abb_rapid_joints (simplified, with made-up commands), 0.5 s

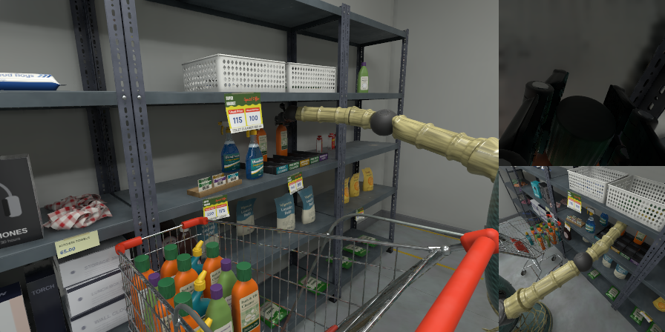R joints 111 33 52 30 -127 -43 71, 1116 -753 617, 65 -73 -22, -75 -66 0, 38. Torso joints 520. Base. Camera 381 887 709, 50 -84 -21, -86 -50 -4
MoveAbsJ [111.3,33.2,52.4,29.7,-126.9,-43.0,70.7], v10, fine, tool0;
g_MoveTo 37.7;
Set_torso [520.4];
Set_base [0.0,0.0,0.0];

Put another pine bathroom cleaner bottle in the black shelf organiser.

MoveAbsJ [110.2,32.6,53.3,27.3,-124.3,-42.5,67.8], v20, fine, tool0;
g_MoveTo 28.0;
